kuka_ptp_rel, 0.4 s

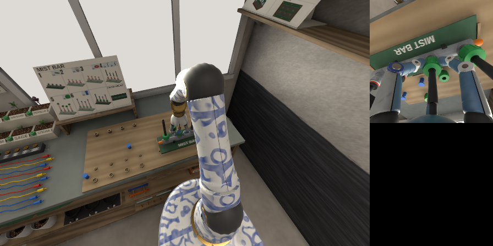R joints 2 31 0 107 0 41 -44, 508 -19 852, 0 0 -100, 76 65 1, 32, tips 0 -23 146, 23 10 146, -21 13 146. Torso joints 493. Base. Camera 14 124 1515, 62 -22 -75, -34 -94 0

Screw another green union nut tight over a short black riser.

PTP_REL {A1 -2.16, A2 -0.18, A3 -2.76, A4 0.34, A5 2.33, A6 -0.47, A7 10.11}
GRIP(17.1)
SET_middle({middle_x 0.2, middle_y -1.8, middle_z -0.9})
